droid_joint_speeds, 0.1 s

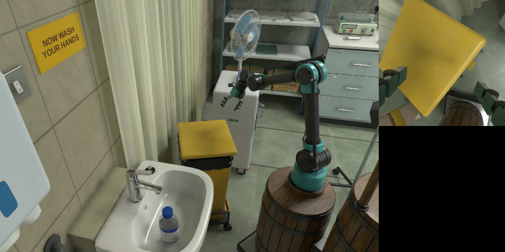R joints 6 18 118 25 83 1, 834 -4 945, 17 40 -90, -12 -90 -42, 116. Camera -337 1123 1937, 67 -47 -57, -58 -81 -2

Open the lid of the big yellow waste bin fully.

[0.26, 0.43, 0.60, 0.67, -0.10, 0.58, 0.00]
